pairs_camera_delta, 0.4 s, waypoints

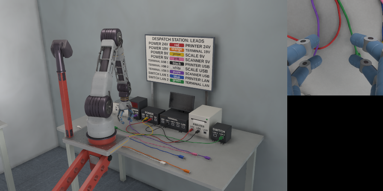R -126 177 2008, 4 95 31, -86 19 -47, 44, tips 18 -30 147, 18 30 147, -18 30 147, -18 -30 146. Base. Camera 1661, -4 -95 -31

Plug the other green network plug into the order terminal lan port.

position x=-6 y=+17 z=-30 rotation rx=-0.7 ry=-19.4 rz=-6.4 grip=+1 thumb thumb_x=+0 thumb_y=+0 thumb_z=+0 index index_x=+0 index_y=+0 index_z=+0 middle middle_x=+0 middle_y=+0 middle_z=+0 ring ring_x=+0 ring_y=+0 ring_z=+0 | base forward=+0 left=+0 turn_left=+0.0
